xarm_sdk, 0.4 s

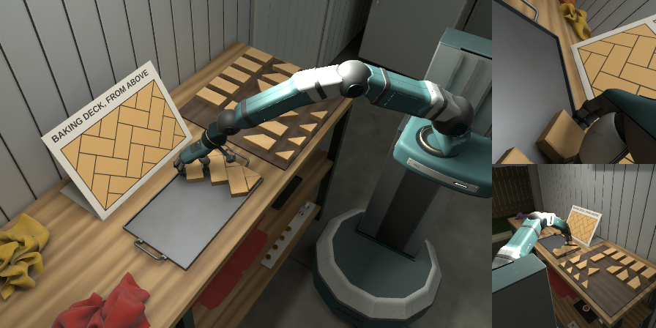R 477 -625 27, -9 -8 -99, 67 -74 0, 48, tips 15 15 124, 21 77 125, 4 78 125. Base. Camera 1174 -34 1114, -57 -33 -76, -52 85 3
arm.set_servo_cartesian([476.6, -625.0, 27.1, 179.8, 7.0, 42.1])
arm.set_gripper_position(425)
arm.move_thumb(15.0, 14.8, 124.4)
arm.move_index(21.5, 77.5, 125.2)
arm.move_middle(4.2, 78.0, 125.1)
base.move(0.0, 0.0, 0.0)

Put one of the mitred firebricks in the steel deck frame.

arm.set_servo_cartesian([477.2, -624.9, 22.9, 179.7, 6.9, 42.2])
arm.set_gripper_position(296)
arm.move_thumb(16.0, 33.9, 121.5)
arm.move_index(21.1, 65.0, 123.2)
arm.move_middle(4.2, 70.6, 123.3)
base.move(0.2, 0.0, 0.0)
